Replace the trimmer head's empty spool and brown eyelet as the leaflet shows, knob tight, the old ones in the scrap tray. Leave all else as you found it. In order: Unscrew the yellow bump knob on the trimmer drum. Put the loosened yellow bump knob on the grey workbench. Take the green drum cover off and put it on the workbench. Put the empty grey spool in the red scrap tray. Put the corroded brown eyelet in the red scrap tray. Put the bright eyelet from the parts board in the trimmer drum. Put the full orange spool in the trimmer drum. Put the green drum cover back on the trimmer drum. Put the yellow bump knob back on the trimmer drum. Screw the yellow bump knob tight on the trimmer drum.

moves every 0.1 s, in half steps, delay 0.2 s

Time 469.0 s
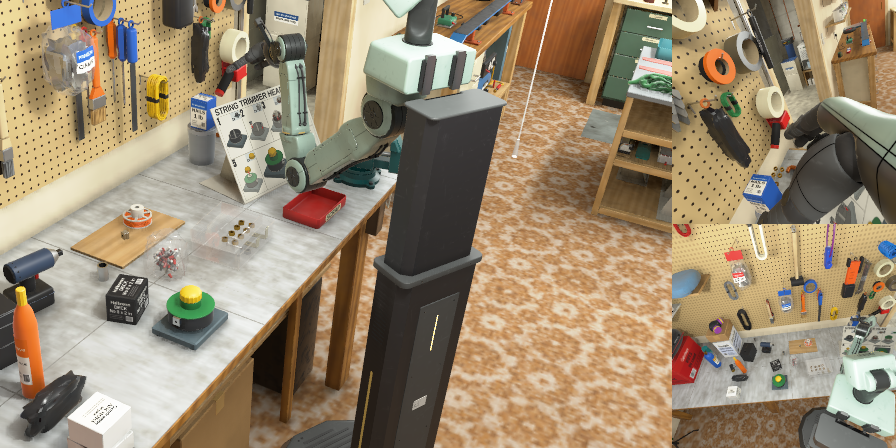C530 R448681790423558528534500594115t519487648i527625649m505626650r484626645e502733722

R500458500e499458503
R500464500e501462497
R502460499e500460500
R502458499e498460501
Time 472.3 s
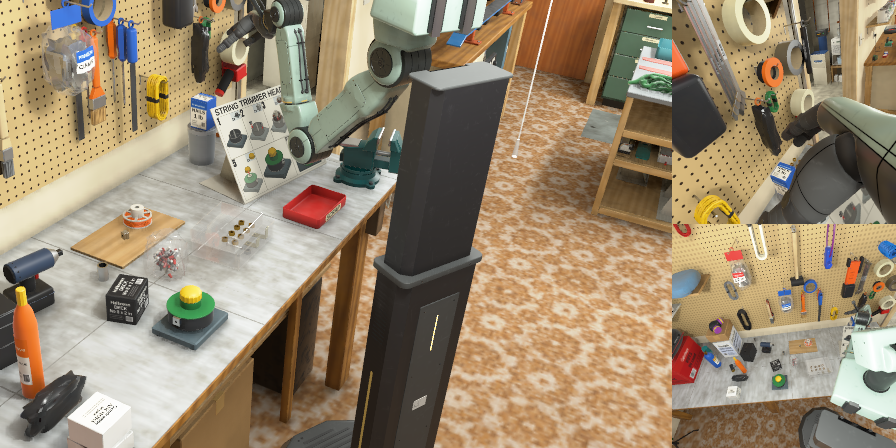C530 R438664774426567510512498599114t520490648i530621650m508625650r487548579e503708715

R473550414501472487500t500505500i500496500m500495500
R474546414501472487500t500503500m500495500
R478546412501472487500t500503500i500496500m500495500
R482546411502474489500t500503500m500495500
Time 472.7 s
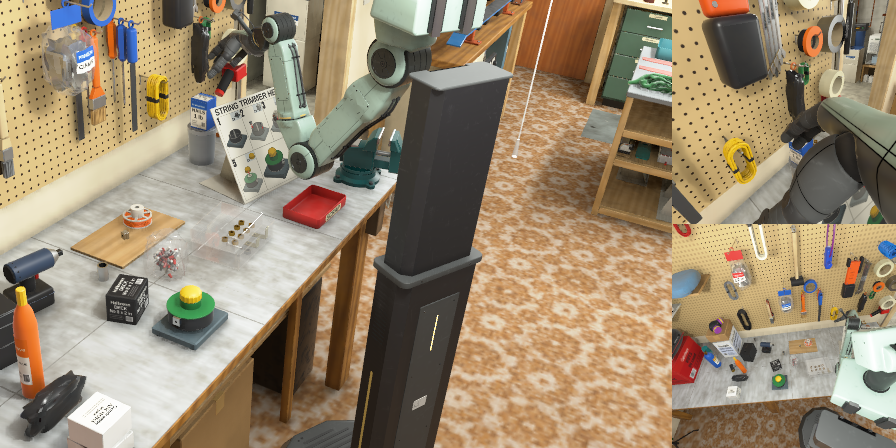C530 R431676755434575496490497599102t520496649i530616650m508618650r487548579e504714704

R483544408502474489500t500503500i501496500m500495500
R484542406504474488500t500503500i501496500m500496500
R489540406505474490500t500503500i500496500m500495500
R491540405505474490500i500496500
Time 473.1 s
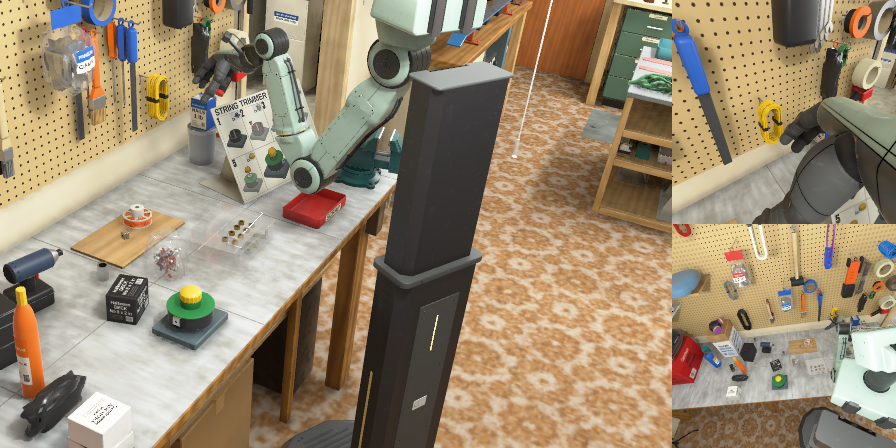C530 R426688731445582485468496595091t520500649i531610650m508611650r487548579e507720691

R493542407505474490500t499503500i500496500m500495500
R497540405505476490500i500496500
R499538404505476490500t500502500m500497500
R500540402507474491500t500502500
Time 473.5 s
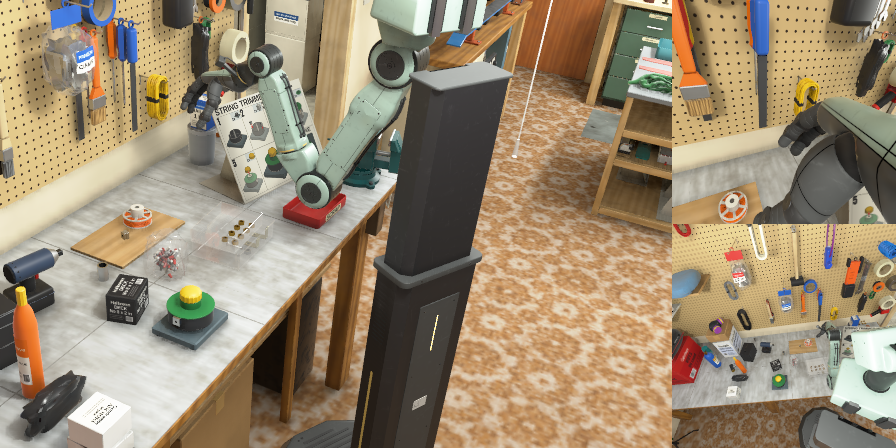C530 R425697710455587479451495587083t519504649i531605650m508605650r487548579e511724681

R504540402507474491500t500502500
R507538404505474492500t500502500
R510536405506474493500t500502500
R511536404508476493500t500503500
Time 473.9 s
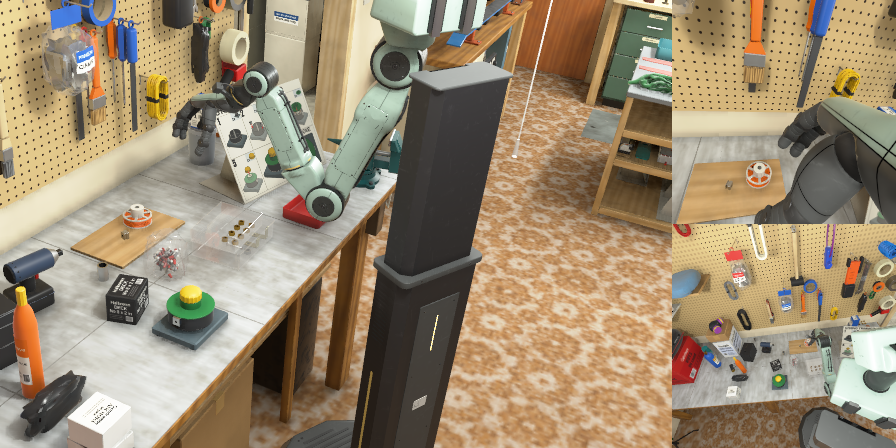C530 R426705691464590477436494577080t519505649i531604650m508604650r487548579e516727674

R513538403508476493500i500498500m500497500
R515538403508474493500t500499500i500499500m500499500
R520538403508474493500i500501500
R524536404509474495500t500506500i500498500m500498500r500500499
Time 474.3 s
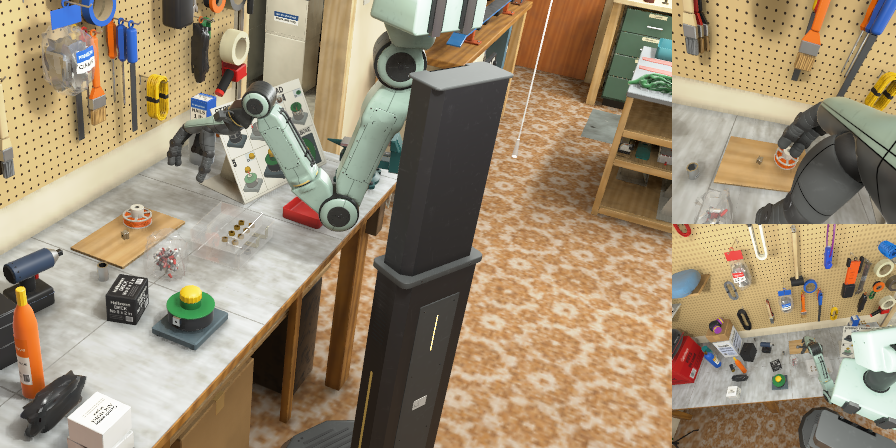C530 R428714669474594478423494563076t519508649i531603650m508603650r487548579e524729667

R529536406509472497500t500499500i500501500m500501500r500500501
R532536407509472495500t500499500i500500499m500501500r500500501
R534536407509474495500t500498500i500501500m500502500
R538536407509472497500
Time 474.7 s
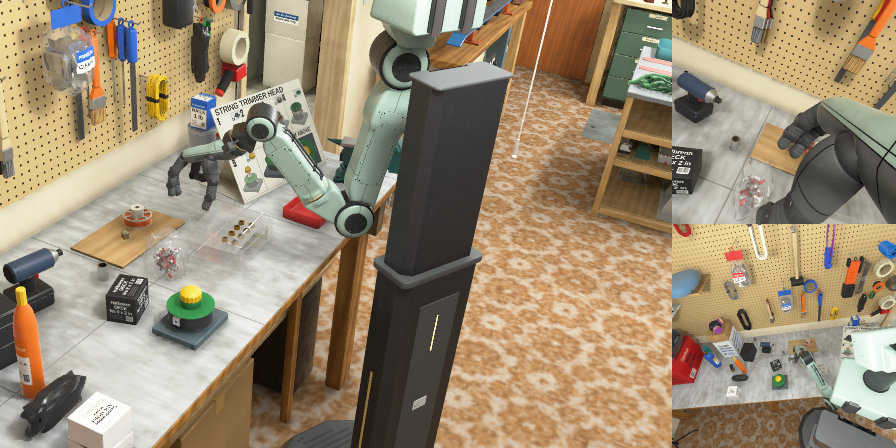C530 R434722648482596481411492546075t519509649i531603650m508602650r487548579e531731663

R541536410510472498500t500501499
R546536412510472498500
R552534417510470498500
R557536419512470498500
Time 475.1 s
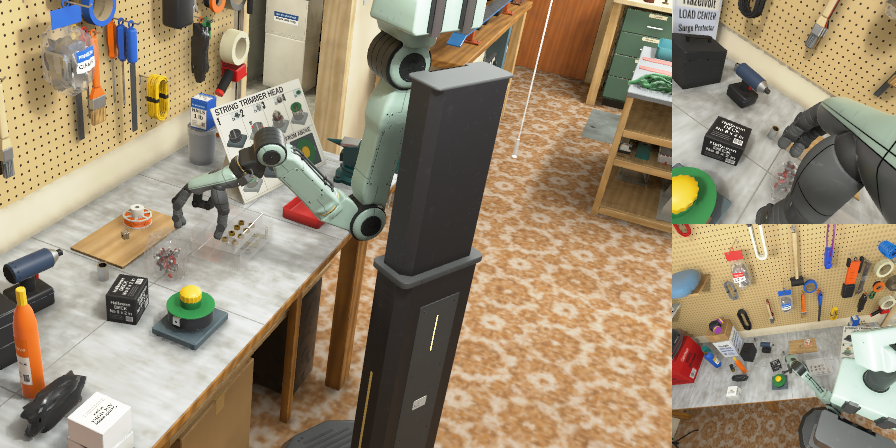C530 R443730627487598487404491526076t519509649i531604650m508604650r487548580e538731662

R555532429510474498500
R545526443506478498500
R531516463504484499500
R514506486
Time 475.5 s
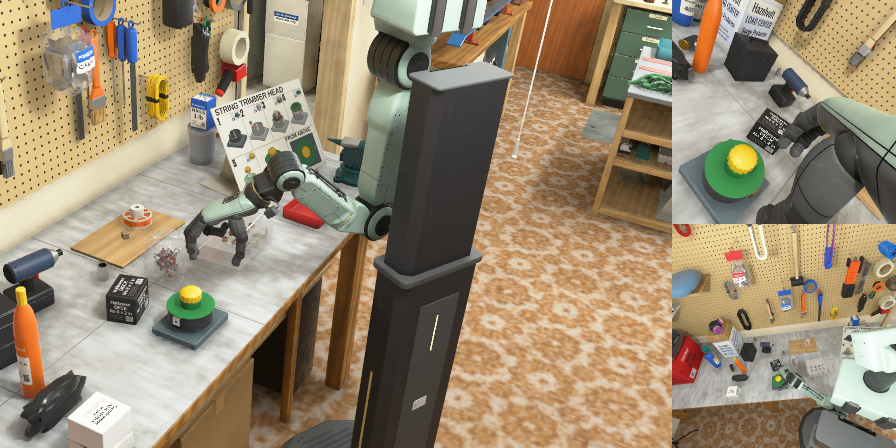C530 R455737611490599494401491505076t519509648i531604650m508604650r487548580e544732664

hold
hold
hold
R487504494501516497500
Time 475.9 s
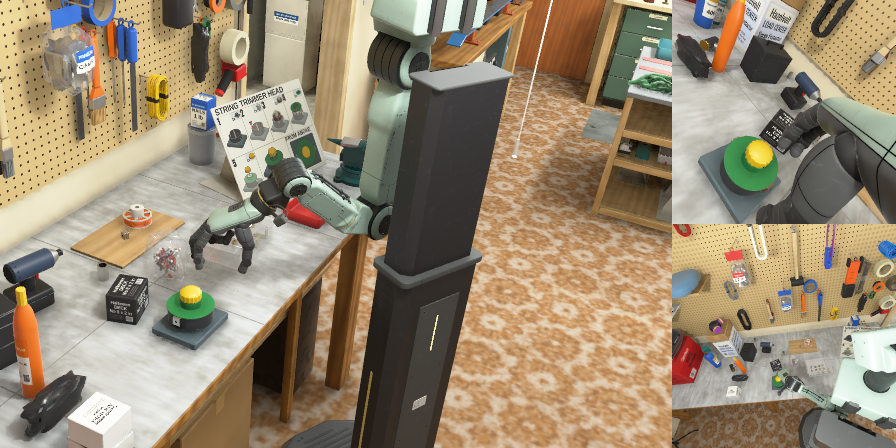C530 R457739608491599495400491500076t519509648i531604650m508604650r487548580e545732664

R476510487502530495500
R467514480504534492500
R460516479504534492500
R458516479502534493500
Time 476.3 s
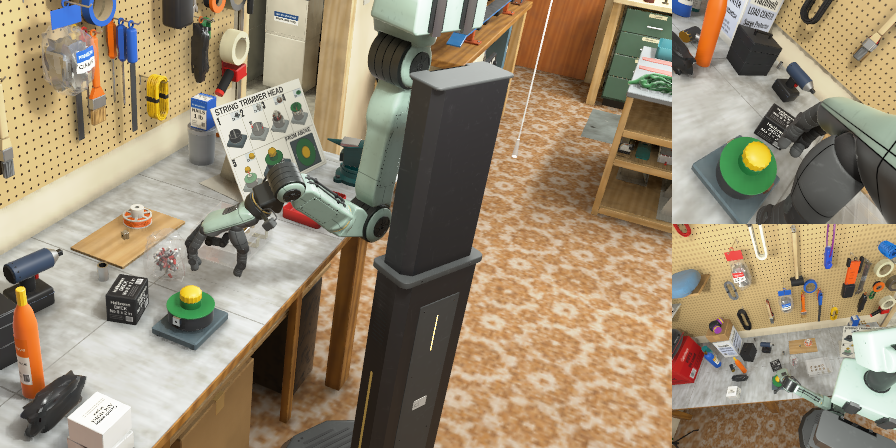C530 R454740606493600497401494514076t519509648i531604650m508604650r487548580e541732661

R461516482502534493500
R468516484502534495500
R474518486502534495500
R486522492501530497500
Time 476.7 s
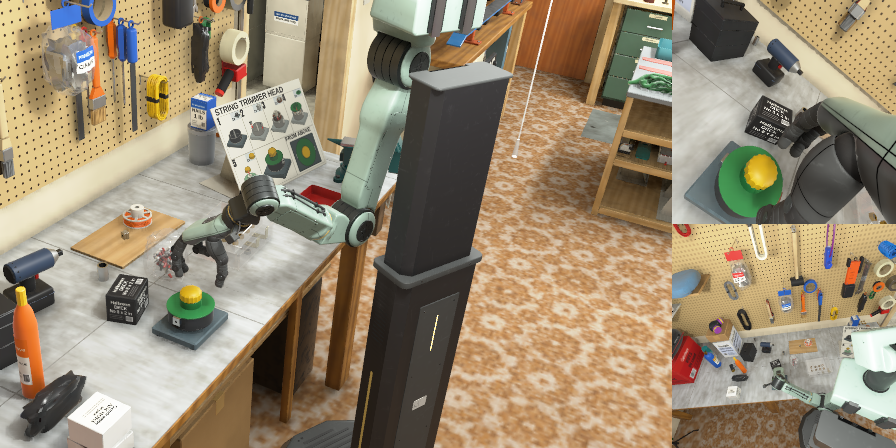C530 R445744602498600499408499540076t519509648i531604650m508604650r487548580e530729649

R495526498500526500500
R500530500500526500500
R503526501500524500500
R500516500500514500500
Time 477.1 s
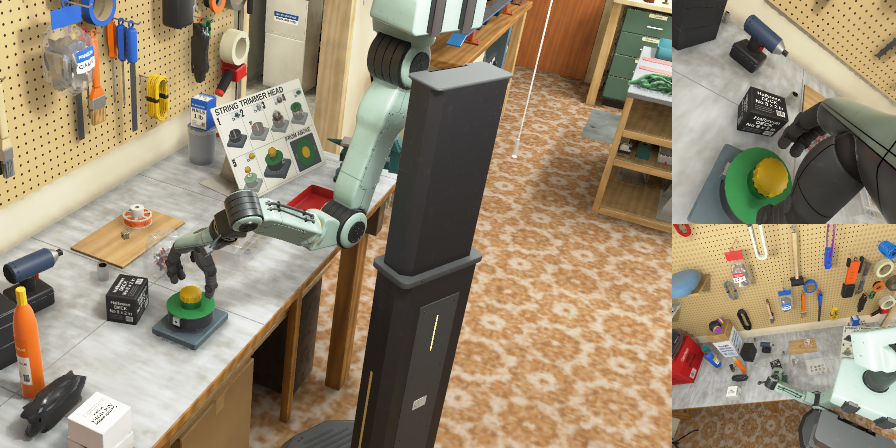C530 R443750601500600500420500560076t519509648i531604650m508604650r487548580e525726643

R500506500
hold
hold
hold
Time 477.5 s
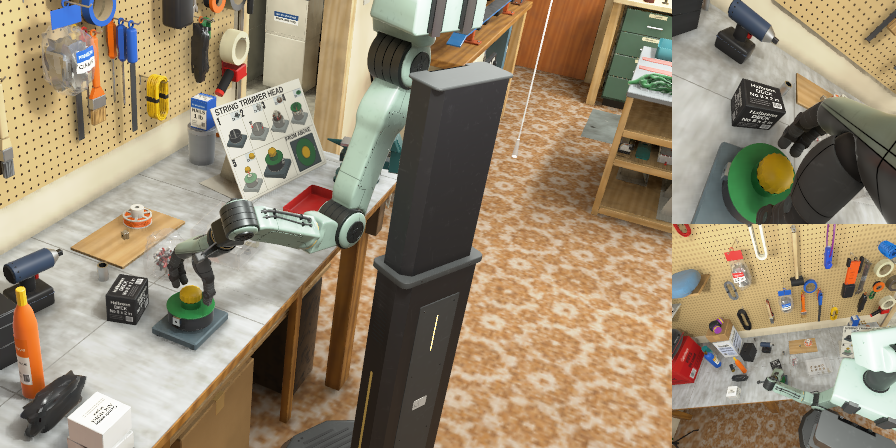C530 R443753601500600500426500567076t519509648i531604650m508604650r487548580e524726642

R494508502t500503500i500499500m500498500
R489514504t500506500i500496500m500495500
R491510503t500509500i500492500m500492500
Rt500511500i500490500m500490500
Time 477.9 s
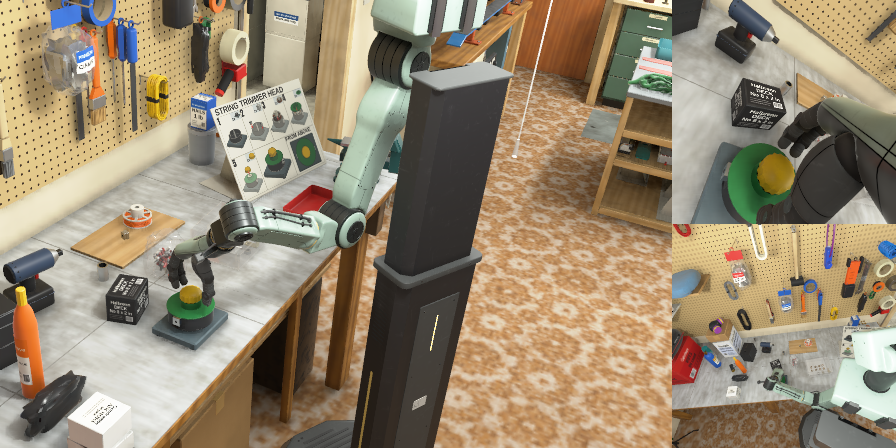C530 R442754601501600500426500567074t519510648i531603650m508603650r487548580e524726642

Rt500511500i500489500m500489500
R502500499t500510500i500489500m500489500
Rt500502500i500495500m500495500
Rt500501500i500496500m500497500
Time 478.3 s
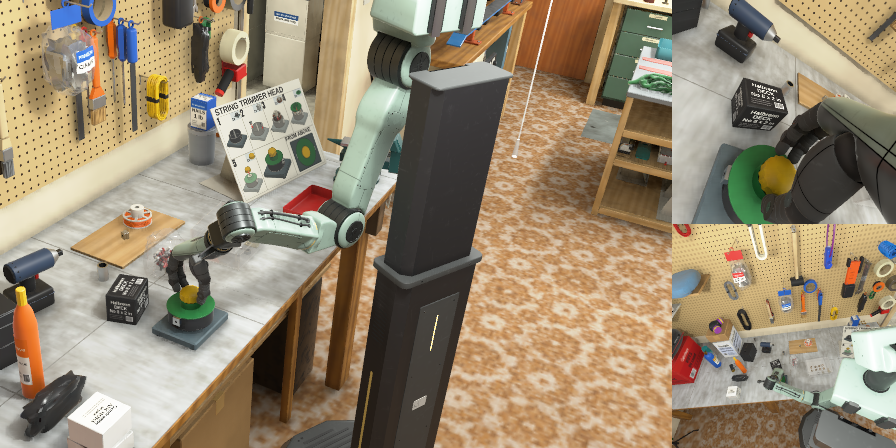C530 R441755601501600500426500567048t519523648i531591650m508590650r487548580e523726642

Rt501508499i499494499m500495499r500500498
Rt502519496i499489498m500490497r500500496
Rt502525494i499487497m500488496
R502500499500494500500t501520495i499489497m500490496r500500496
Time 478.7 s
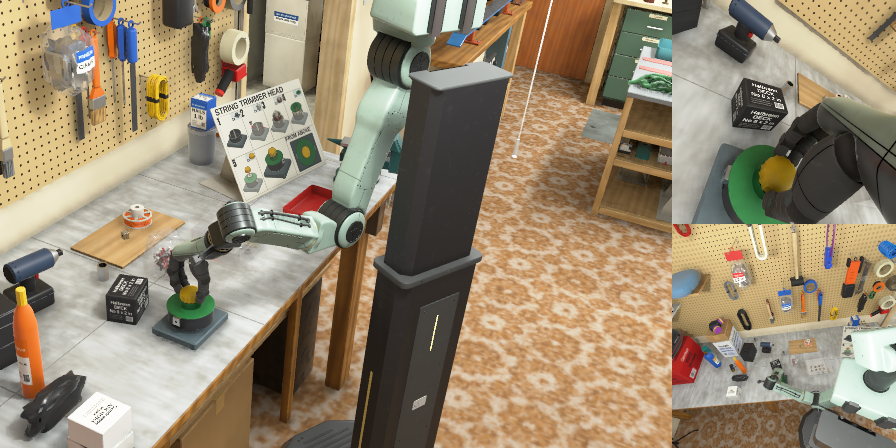C530 R441755601500600500425500567041t520526648i531586650m508586650r487548578e524726642

R500498500500466500500t501519496i499488498m500489497r500500497
R500498500500438500500t501516497i499490498m500490498r500500497
R500498500498424501500t501514497i499491498m500491498r500501497
R500500500498422501500t500512498i499493499m500493498r500501497
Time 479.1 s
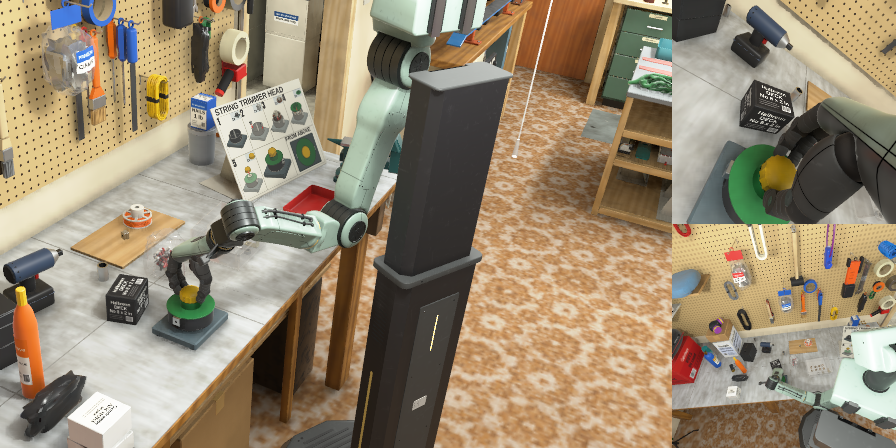C530 R441755601501600501415500552039t520527648i531585650m508585650r487548574e525727644

R502500499498424501500t500510498i499494499m500494498r500501497
R502500499498428501500t499508499i499495499m500495499r500501497
R500500500498430501500t499506499i499495499m500495499
R500500500497432499500i499496499m500496499r500501498
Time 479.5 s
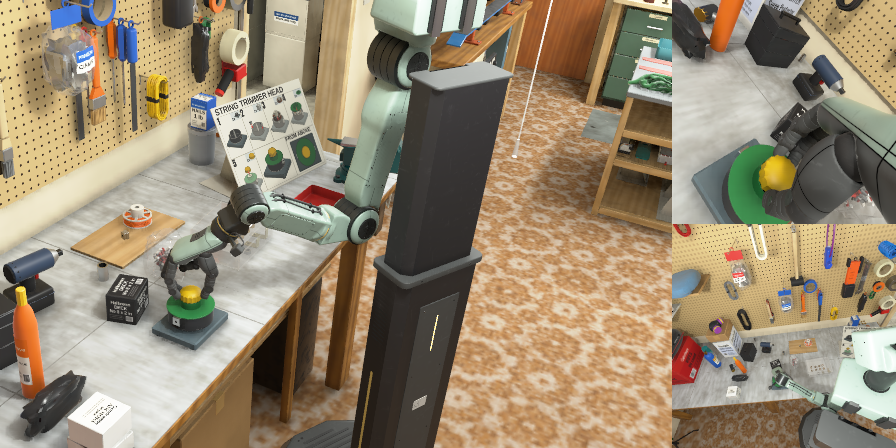C530 R441755601500600501400500496040t520526648i531585650m508585650r487550570e533730655

R503500501499432498500t500506499r500501499
R502500499500432500500
R500500500498432501500t500507499m500495499
R501500502499432498500t500509499
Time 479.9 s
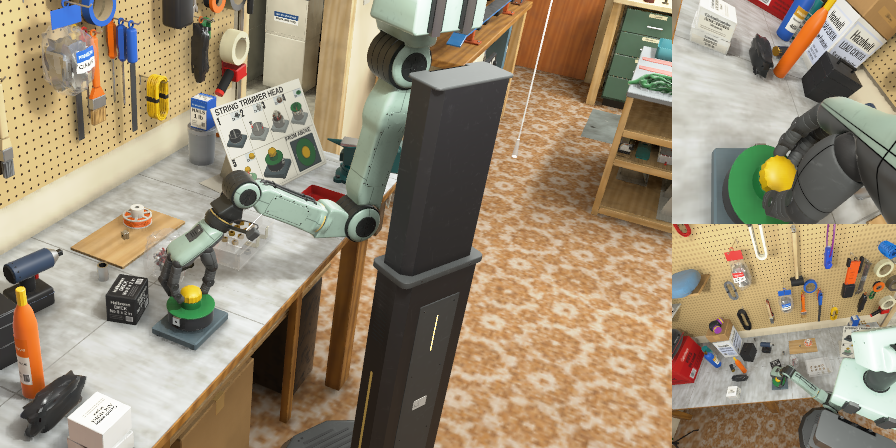C530 R441755601500600501416501446041t519525648i531585650m508585650r487551568e534731659

R501500502499430498500i499495499
R500500500499426498500m500495498
R500500500500424500500
R500500500500422500500t500508499m500495499
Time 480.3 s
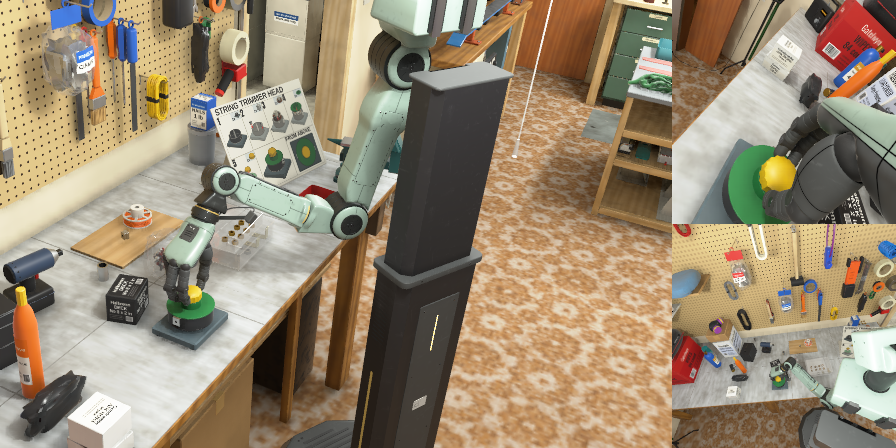C530 R441755601500600500455500411040t519526649i531585650m508585650r487551568e527729659

R500498500499422498500i500496500m500496499
R500500500501422497500t500508499
R500500500502428499500t500507499
R500498500500456500500t500506499i500497499
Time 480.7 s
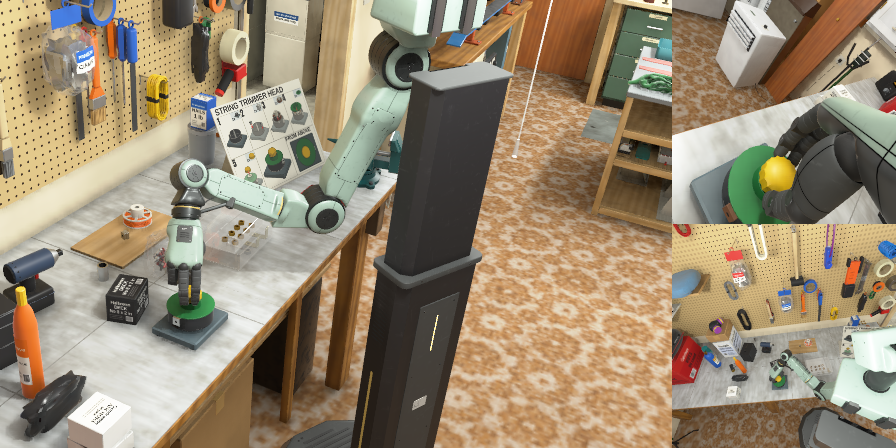C530 R442755601500600500513500401040t520525649i531585650m508585650r487551568e512725656

R500498500499484498500t500505499m500497499r500500501
Rt499504499i499498499m500498499r500500502
Rt499505499r500499502
Ri500498500
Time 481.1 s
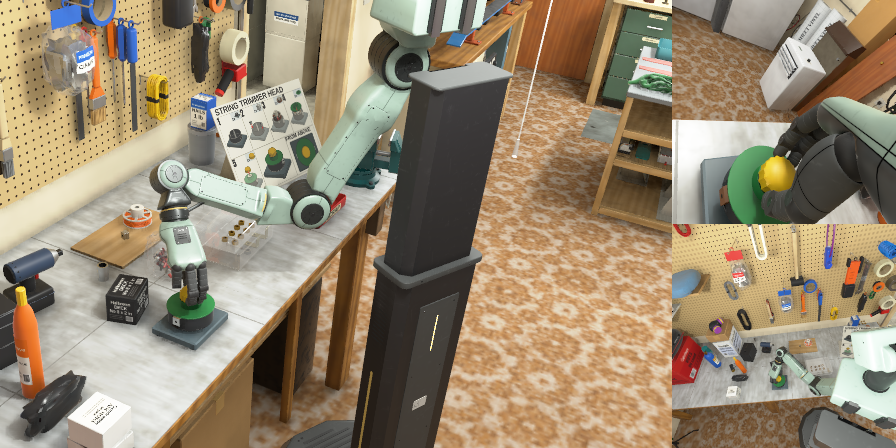C530 R441755601500600500541500409041t520525649i531584650m508585650r487551568e503721653

R500500500500502500500t500502500i500499500m500499500r500500499
R498500501t500499500i501500500m500500501
R498500501500504500500i500501500m500501500
R500500500500510500500t500499500
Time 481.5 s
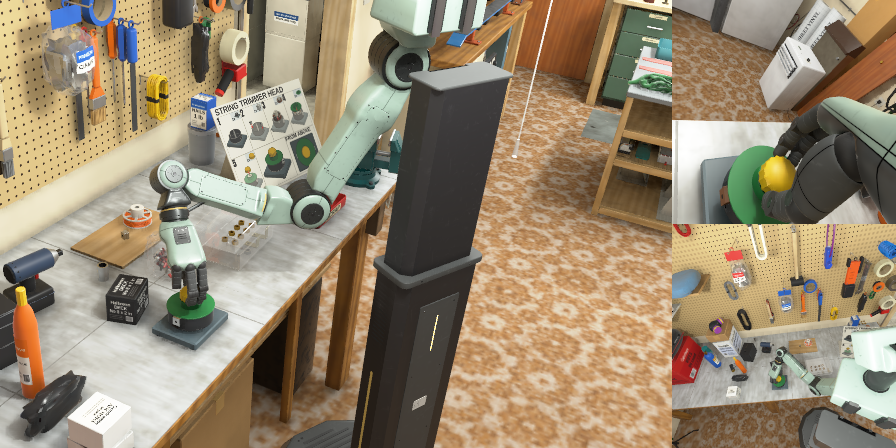C530 R441755601500600500540500408042t520524649i531585650m508585650r487551569e503721653

R500500500500536500500t500499500i500501500m500501499
R500500500501562502500t500497500i500503500m500503500
R501500502501574502500t500495500i500505500m500504500
R503500501500578500500t500497500i500504500
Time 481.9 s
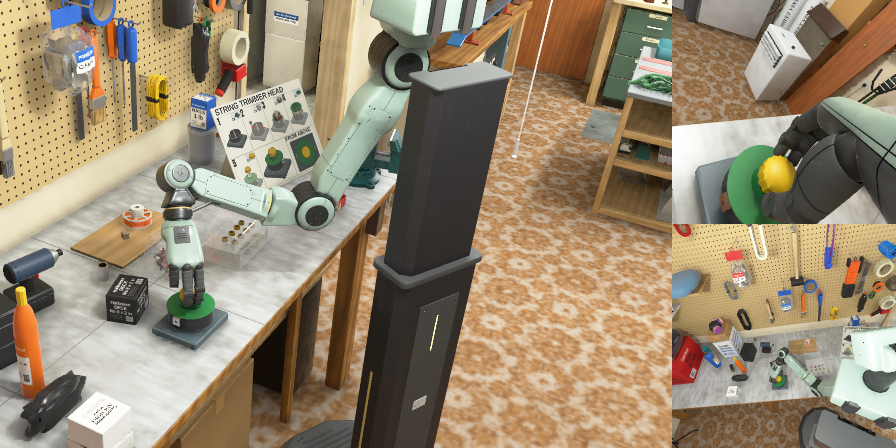C530 R441755601500600500521500402045t520523649i531587650m508587650r487551569e506722654

R503500501500578500500t500499500m500503500r500499505
R502500499501576502500t500501500i499501500r500499506
R501500497501574502500r500499507
R500500500501572502500r500499506
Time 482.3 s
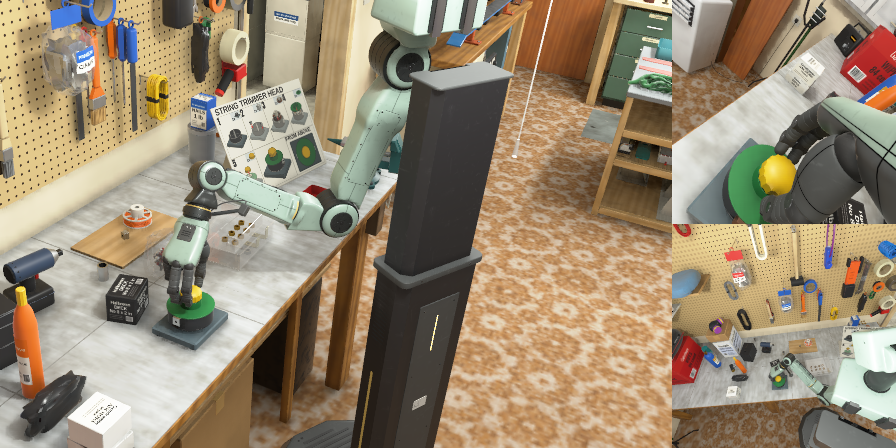C530 R441755602501600500463501407053t520519649i531591650m508591650r487550571e521728658

R500500500501570502500
R502500499501568502500r500499503
R502502499501566502500
R499500498501566502500
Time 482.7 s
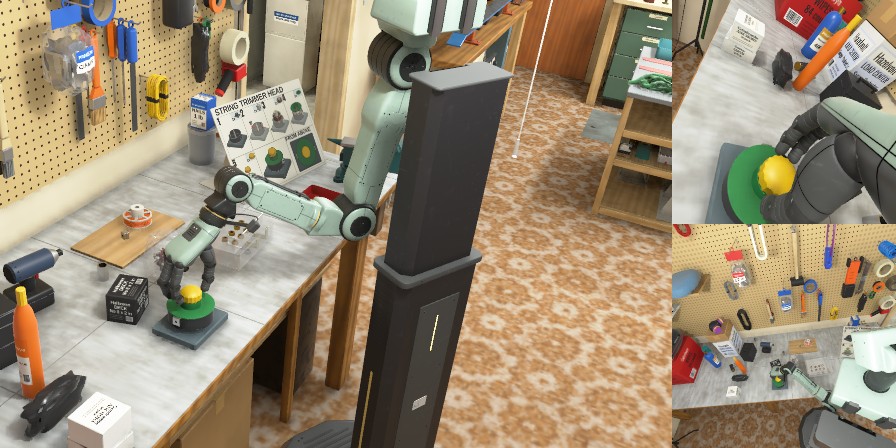C530 R441755601501600500420501440053t520520649i530592650m508592650r487549578e532730659

R499500498501566502500
R500500500500568500500
R502502499502570499500
R501500497502572499500
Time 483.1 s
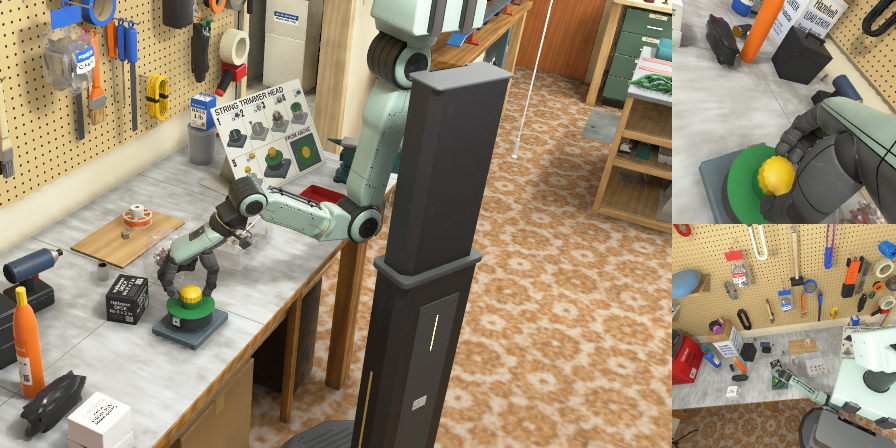C530 R441755601500600499401500487053t520520649i530592650m508592650r487548580e535731658

R499500498502574499500
R499500498502576499500
R500500500502572499500t500502500i500498500m500498500
R500500500502546499500t500505500i500494500m500495500
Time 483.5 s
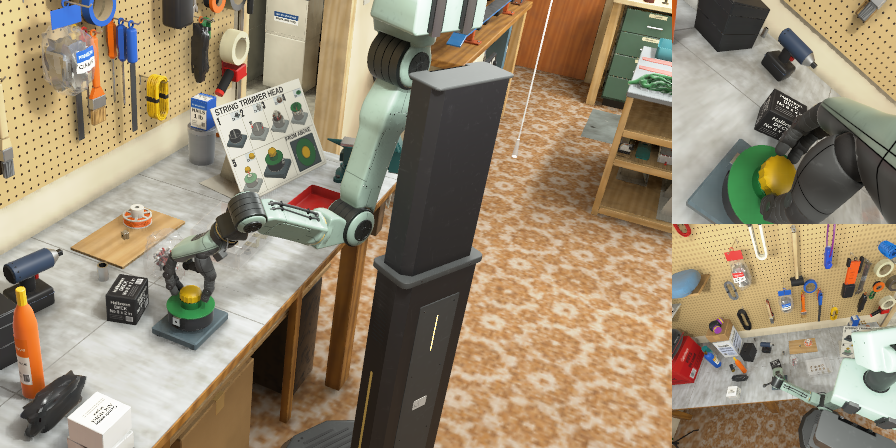C530 R441755601500600499409501542053t520520649i530592650m508592650r487548580e530729650

R502500499502518499500m500495500
R502498499502504499500t499505500i500495500m500495500
R500498500502496499500t500501500i500499500m500499500
R500500500501468497500t500507499i500496499m500497499r500500498
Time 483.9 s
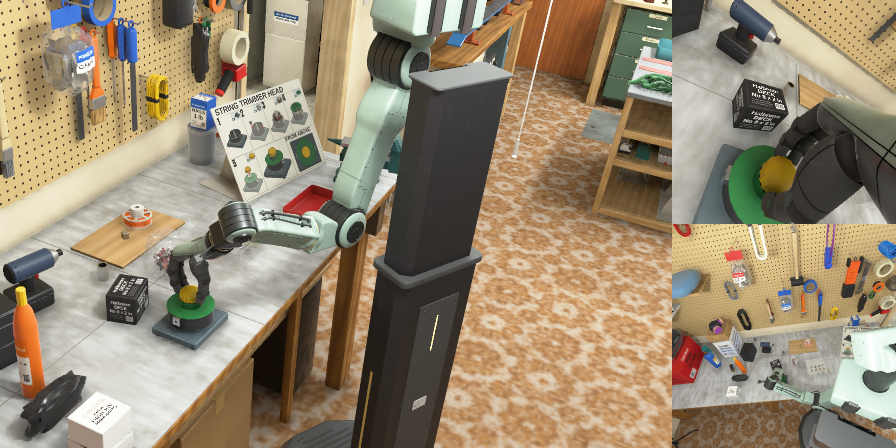C530 R441755601500600500425500566044t520524649i530586650m508587650r487548580e524726643

R500500500499438498500t501514497i499493498m500494498r500500496
R501500502498424501500t501516496i499492498m500493497
R501498502498422501500t501516497i499492499m500492498r500500496
R501498502500424500500r500500497
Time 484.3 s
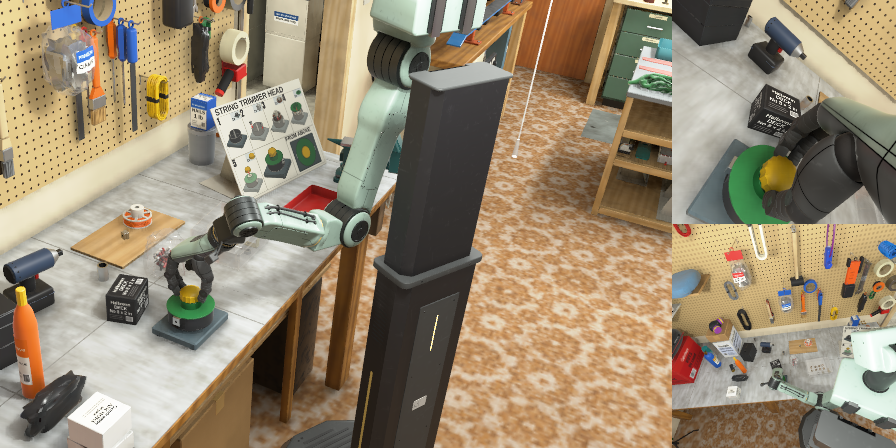C530 R441755601501600500408501540040t520526648i530584650m508586649r487548577e527728647

R500498500498426501500t500514498m500493499r500500497
R500500500498430501500t499512498i500493499m500494499r500501497
R501500502498432501500t500510498i500495499m500496499r500501497
R501500502498432501500t500508499i500496499m500497499r500501497
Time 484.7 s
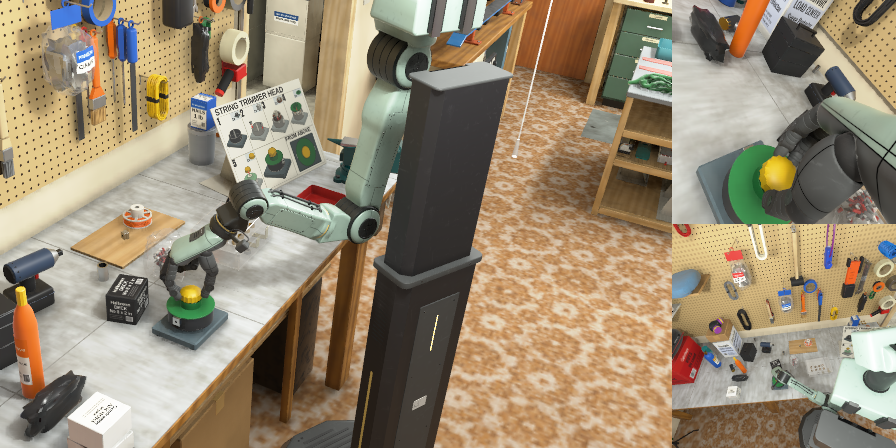C530 R441755601501600501401501483040t520526649i530584650m508585650r487548573e534730656

R501500502499432498500t499506499i499497499m500498499r500501497
R500500500499432498500t499504499i499497499r500502499
R500500500499432498500
R501500502499430498500t500507499
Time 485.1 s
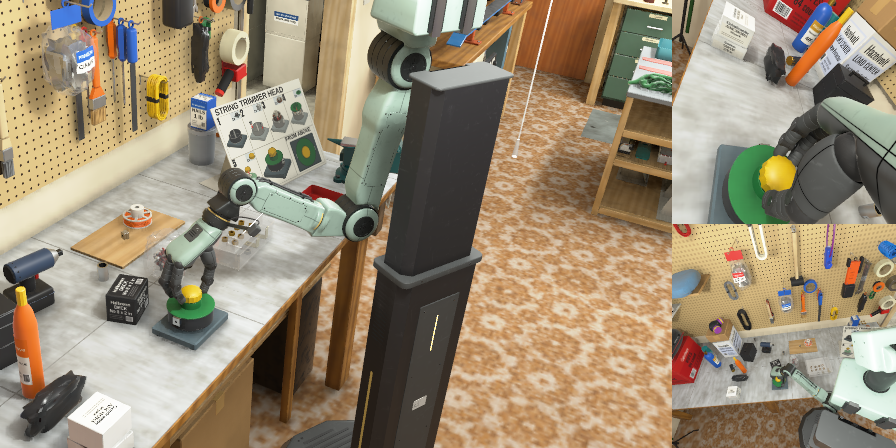C530 R441755601500600501423501436041t520525649i531585650m508586650r487550569e533731659

R499500503499426498500t500511498i500495499m500496499
R498500501499422498500t500513498i500494499m500495499r500500499
R498498501499420498500t500512498m500494499
R498498501499422498500i499494499
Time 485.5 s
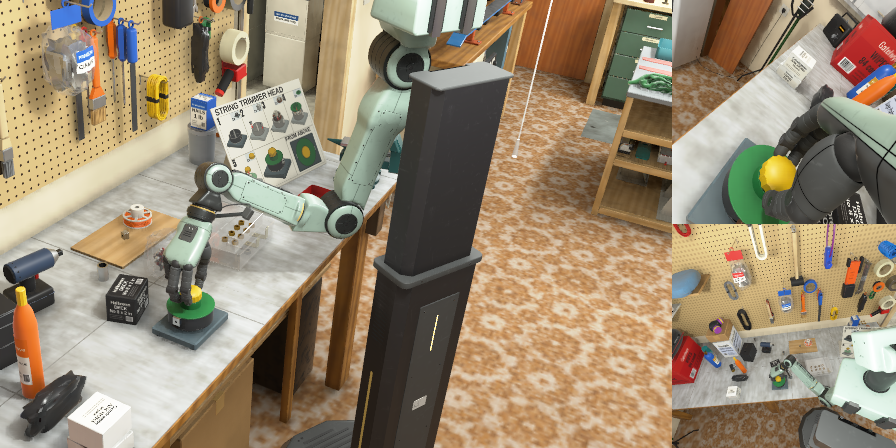C530 R441755601500600500469500405040t520526648i531585650m508585650r487551569e524729658

R500500500501422497500t500511498
R500498500501426497500t500510498m500496498r500501499
R500498500501454497500t499509499i499495499m500496499
hold
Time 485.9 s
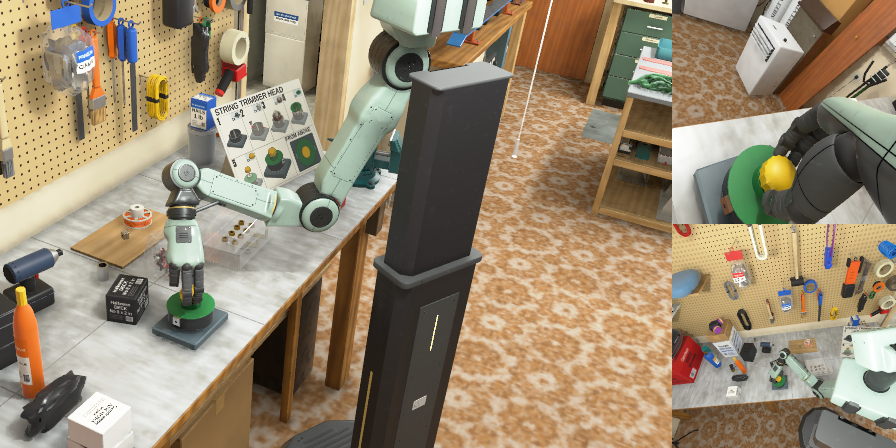C530 R441755601499600500528500404040t520526648i531584650m508585650r487551568e509723655

hold
Rt499508498m500497499
Rt500506499i500497499m500497499
Rt500502500i500499500m500499500
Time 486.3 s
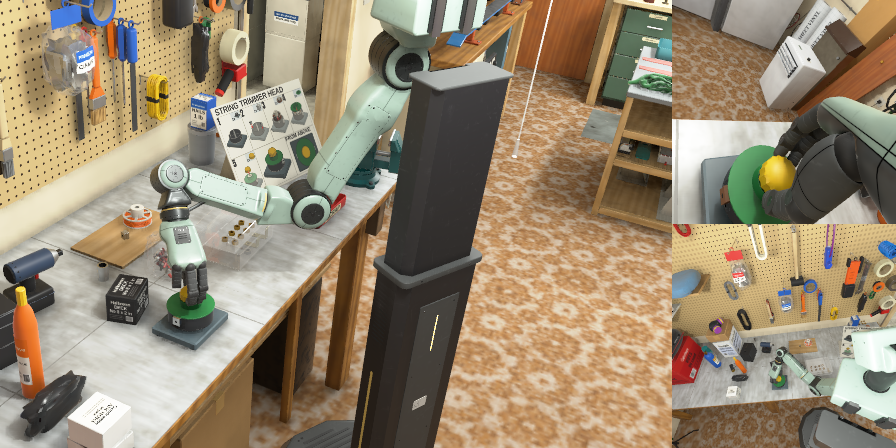C530 R441755601500600500540500408040t520525649i531585650m508585650r487552567e503721653

R498498501500502500500t501500500i500501500m500501500
R500498500500504500500t500499500
R500500500500510500500i500501500m500501500
R500500500500534500500t500499500i500501500m500501500
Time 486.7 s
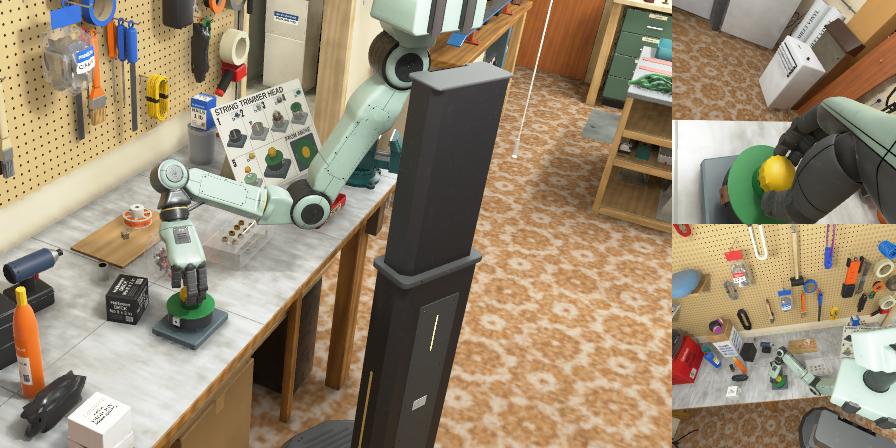C530 R441755601500600500539500408043t521524649i531586650m508586650r487552567e503721653

R501500502500562500500t500497500i500503500m500503500
R503500501500576500500t500495500i500505500m500505500r500498503
R504500500500578500500t500497500r500497507
R502500499501576502500t500499500r500497508
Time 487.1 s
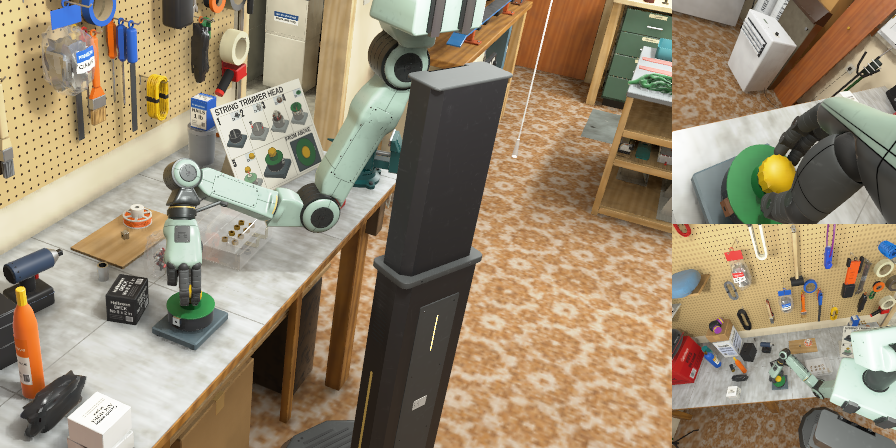C530 R441755601501600500507500400048t520522649i531588650m508588650r487552567e509724655

R500500500501576502500t500501500r500499507
R500500500499574503500r500500505
R500500500499572503500
R502500499501570502500r500500502
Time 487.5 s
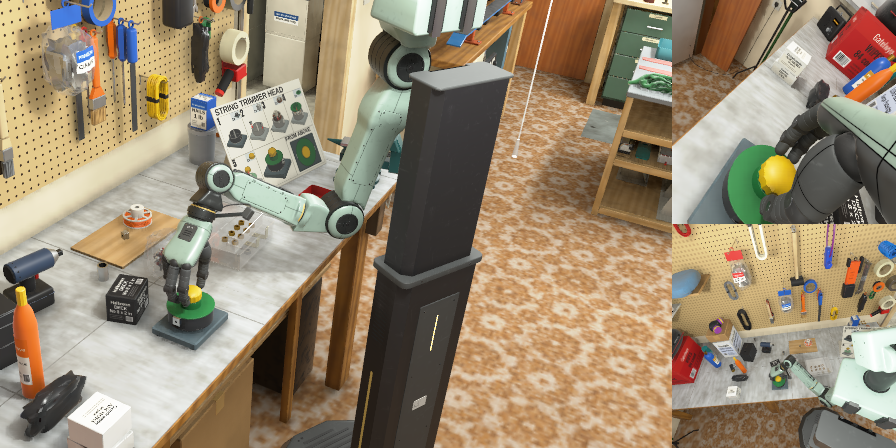C530 R441754601501600500450501413053t520520649i531591650m508592650r487549577e524729658

R502500499501568502500
R500502500501566502500
R500500500500566500500
R502500499502566499500
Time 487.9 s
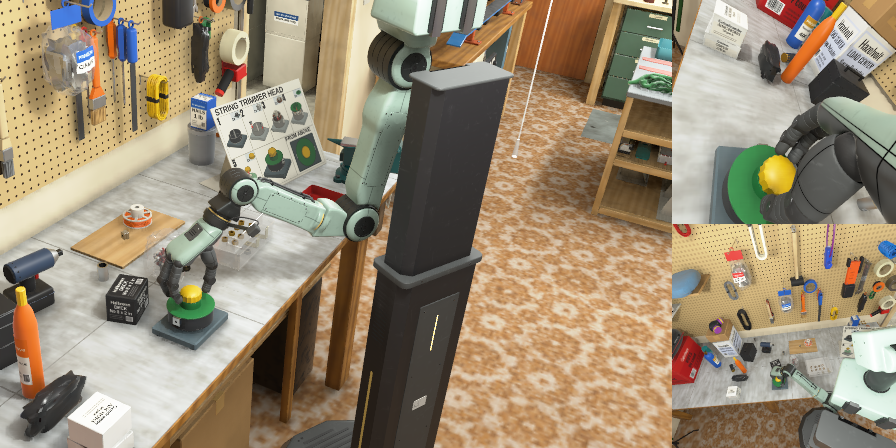C530 R441754601500600500413500450052t520520649i531591650m508592650r487549579e533731659

R499500498503568501500
R499502498503570501500
R501500497500572500500
R500500500502576499500
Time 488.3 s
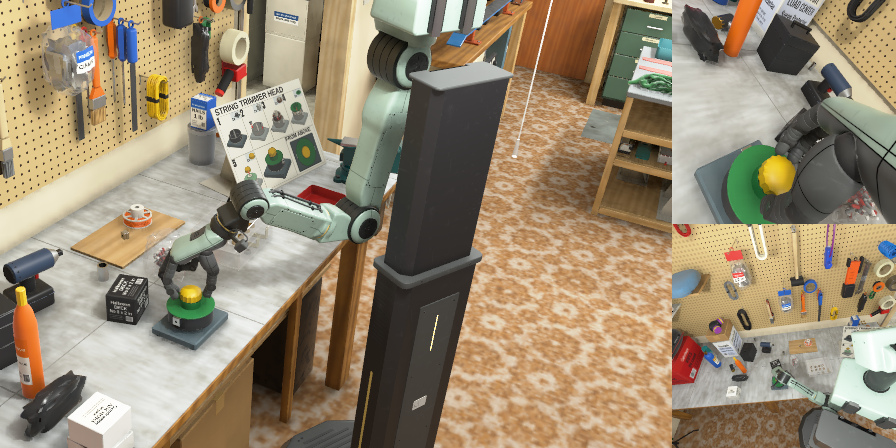C530 R441755601500600500400500500052t520520649i531591650m508592650r487549579e534730656

R500500500502578499500
R499500498502572499500t499502500i500498500m500498500
R499500498502546499500t499505500i500495500m500495500
R502498499502518499500t500505500i500495500m500495500
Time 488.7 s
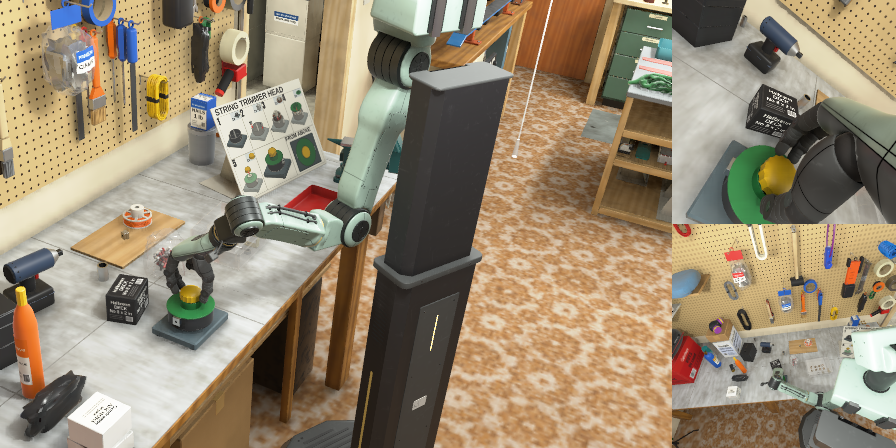C530 R441755601500600499416500555052t520520649i531591650m508592650r487549579e528728647

R503498501t500505500i500495500m500495500
R501500502501496497500t500502500i500499500m500499500
R500500500501468497500t500508498i499497499m500497498r500500498
R500500500500438500500t500515497i499494499m500495498r500500496
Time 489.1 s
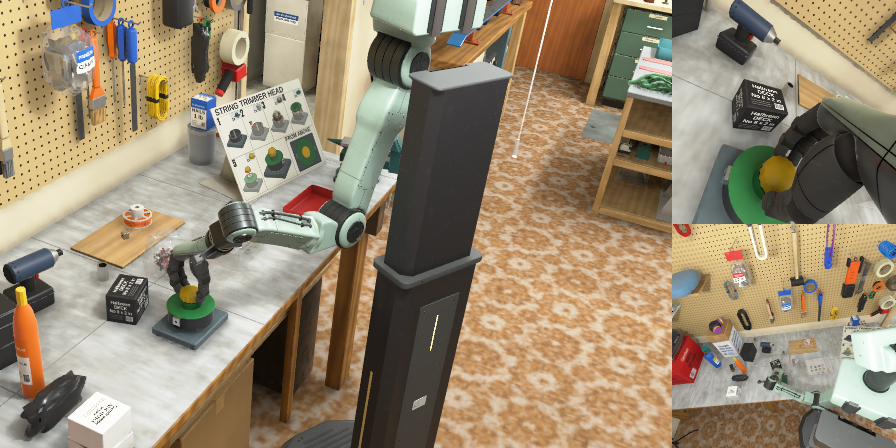C530 R441754601500600500425500566043t520524649i531586650m508586650r487549579e524726642

R501500502498424501500m500494498
R501498504498420501500t501515497i499493499m500493498r500500497
R499498503498424501500r500500497
R499498503498426501500t499512498i499494499m500494499r500500497
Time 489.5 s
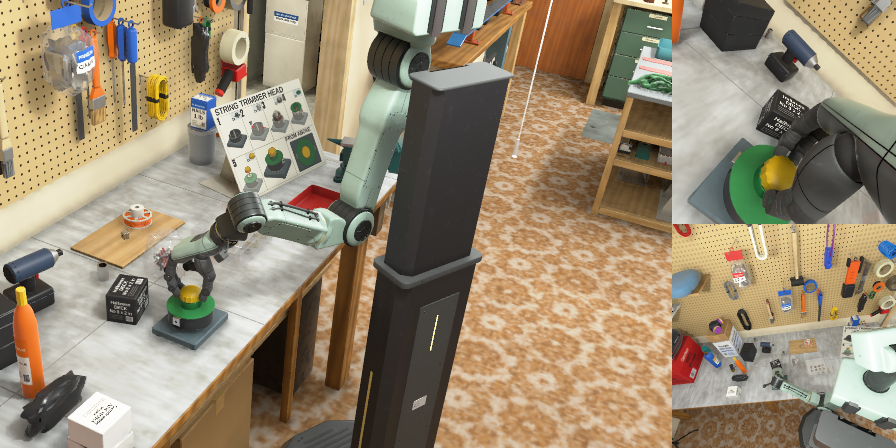C530 R441755601501600500403501526040t520527648i531585650m508586649r487549576e529729650

R499498503499428503500t499511498i500495499r500501497
R499498503499430503500t498510498i500496499m500495499r500501497
R499498503498432501500t498509498i500497499m500496499r500501497
R498500501500432500500t498508498m500497499r500501497
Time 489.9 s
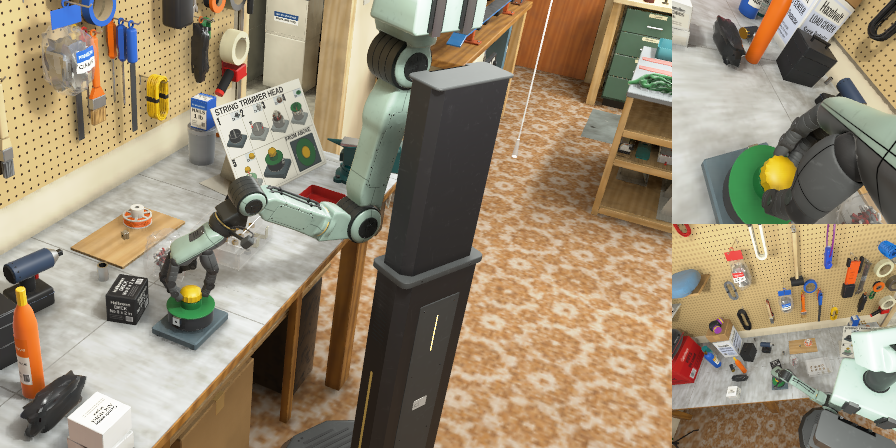C530 R442755601500600501405501470040t521526649i531584650m508585649r487550572e534731658

R498500501500430500500t498507499i499497500
R498498501497430499500t499508499r500501498
R498498501497428499500t499511498i499496499m500495499
R498500501500424500500t499511498m500496499
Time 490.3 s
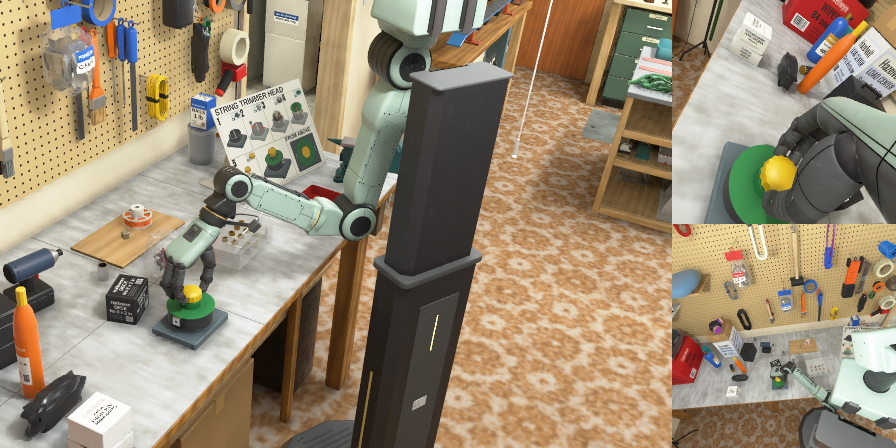C530 R442755601500600501437501422040t520525649i531584650m508585649r487551568e529730659

R498500501500422500500t499509498i500497499
R498498501499422498500
R496498501499422498500
R497498499499420498500t499510498
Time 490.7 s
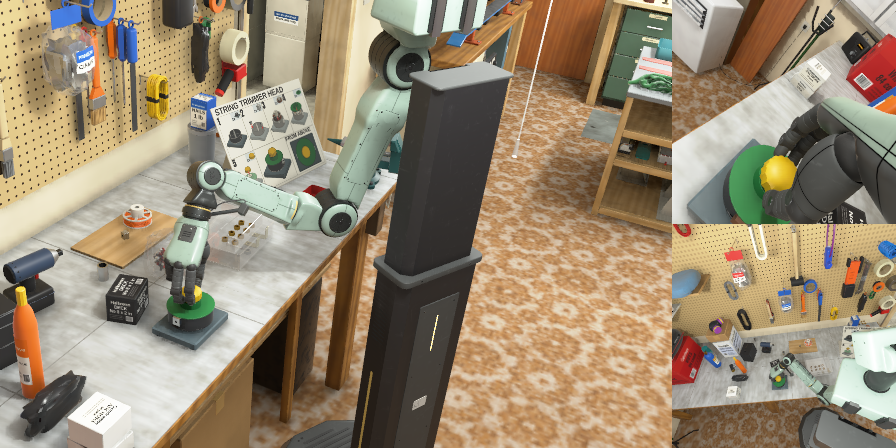C530 R442755601500600501483501401040t520526648i531584649m508585649r487551567e520728657

R497498499499426498500t499511498i499496499m500495499
R497498499499454498500
hold
hold
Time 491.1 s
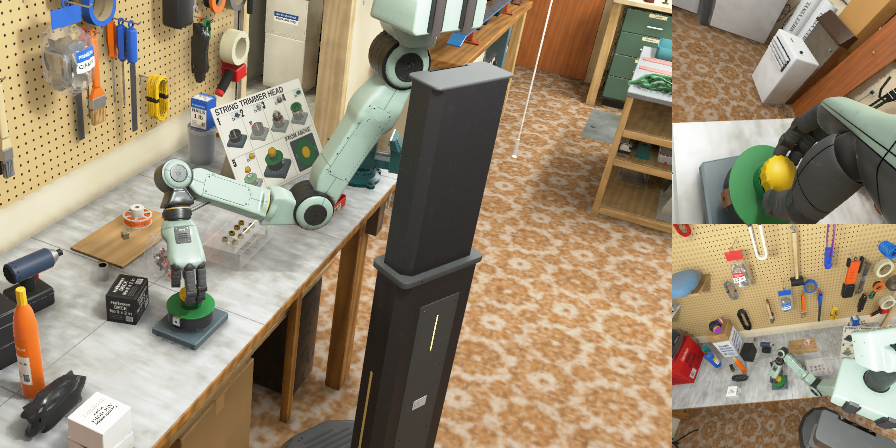C530 R441755602500600500537500407040t520526648i531584649m508585649r487551567e505722653

Rt499509499i500497500m500497500
Rt500503500i500499500m500499500
R499498498500502500500t500499500i500501500m500500499
R499498498500510500500m500501500
